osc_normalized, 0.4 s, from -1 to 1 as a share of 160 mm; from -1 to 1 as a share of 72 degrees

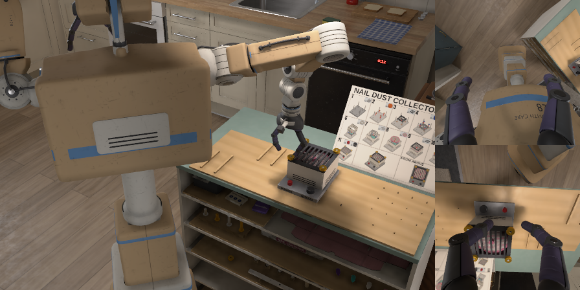R 81 -514 189, 0 0 -100, 72 70 0, 50, tips 0 -34 146, 0 33 146. L 275 72 558, 0 0 -100, 0 -100 0, 126, tips 0 75 146, 0 -74 147. Base. Camera -1206 6 1148, 81 -17 -56, -22 -97 -2

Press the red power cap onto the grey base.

done
